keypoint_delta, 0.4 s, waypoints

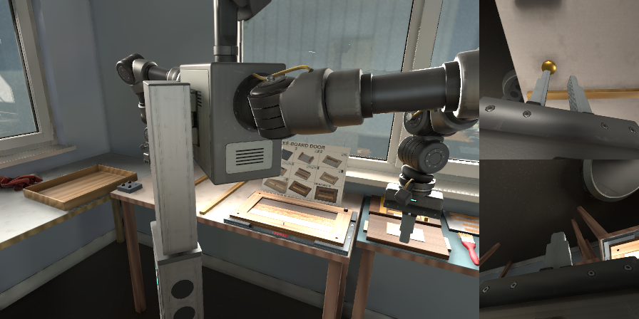R 398 381 597, 0 100 0, -84 0 54, 0. L -400 498 1317, 0 100 -1, 67 0 74, 30. Base. Camera 593, 0 30 95, 100 0 0

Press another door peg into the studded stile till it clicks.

R500500500504500497497500502 L363519510500501502500501502 B500500500
